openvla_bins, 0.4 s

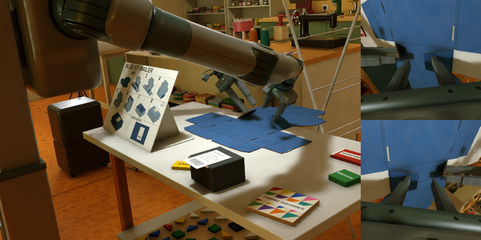R 345 -32 1552, -6 55 83, -48 -75 46, 56. L 278 -55 1652, 57 80 -17, -37 44 82, 56. Base. Camera 516, -10 -95 -29

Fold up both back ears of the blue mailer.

128 133 132 133 128 130 112 129 134 128 124 129 126 112 127 128 128
